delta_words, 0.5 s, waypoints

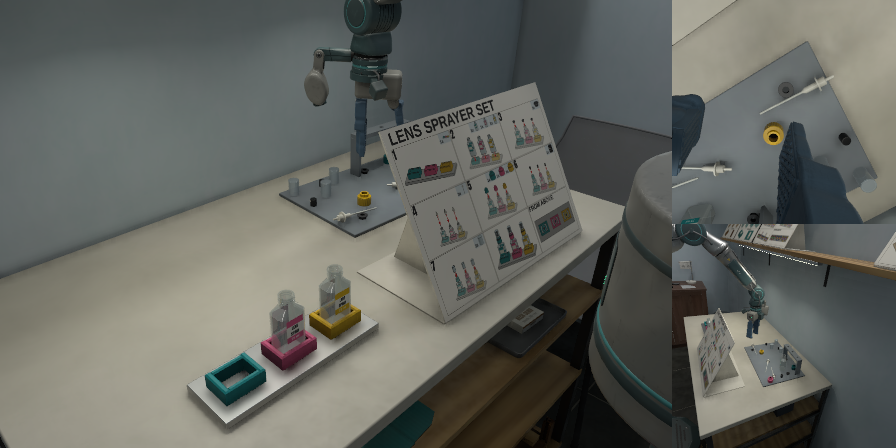R 55 381 1005, -3 100 -2, -99 -3 11, 58. Base. Camera 532, 0 48 88, 100 1 0

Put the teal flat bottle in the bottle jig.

R right 72 up 10 away 195 tipaway 1 ccw 24 tipright 2 B500500500
